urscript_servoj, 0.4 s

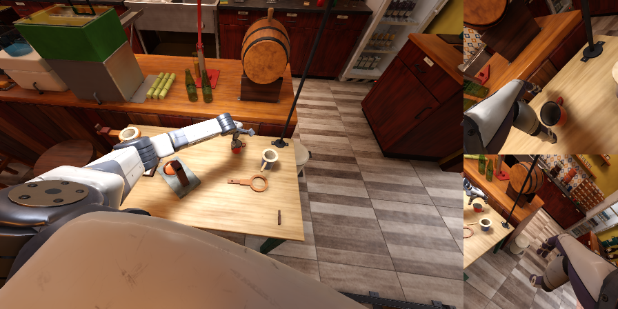R joints 79 70 -50 105 88 -83 8, 530 -340 1309, 0 0 -100, 91 43 0, 46, tips 15 16 124, 24 77 125, 7 77 125, -10 40 66, -22 40 59. L joints 42 33 -58 74 26 -53 47, 651 234 889, 0 0 -100, -100 -6 0, 95, tips 15 8 124, 24 -102 126, 6 -102 125, -10 -41 66, -21 -39 59. Torso joints 859. Base. Camera 116 29 1560, 53 23 -82, 40 -92 0
servoj([1.3781, 1.2203, -0.8791, 1.8260, 1.5414, -1.4447, 0.1412]) # right
rq_move(132) # right
set_thumb([0.015, 0.016, 0.124]) # right
set_index([0.024, 0.077, 0.125]) # right
set_middle([0.007, 0.077, 0.125]) # right
set_ring([-0.010, 0.040, 0.066]) # right
set_little([-0.022, 0.040, 0.059]) # right
servoj([0.7292, 0.5835, -1.0112, 1.2985, 0.4504, -0.9164, 0.8250]) # left
rq_move(3) # left
set_thumb([0.015, 0.008, 0.124]) # left
set_index([0.024, -0.102, 0.126]) # left
set_middle([0.006, -0.102, 0.125]) # left
set_ring([-0.010, -0.041, 0.066]) # left
set_little([-0.021, -0.039, 0.059]) # left
set_torso([0.859])
set_base([0.000, 0.000, 0.0000])

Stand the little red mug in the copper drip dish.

set_middle([0.007, 0.078, 0.125]) # right
set_ring([-0.010, 0.041, 0.065]) # right
set_little([-0.021, 0.040, 0.059]) # right
servoj([0.7074, 0.5543, -1.0150, 1.2339, 0.4252, -0.8609, 0.8252]) # left
rq_move(32) # left
set_thumb([0.015, 0.002, 0.125]) # left
set_index([0.024, -0.097, 0.126]) # left
set_middle([0.006, -0.096, 0.125]) # left
set_ring([-0.010, -0.040, 0.066]) # left
set_base([0.000, 0.000, 0.0001])
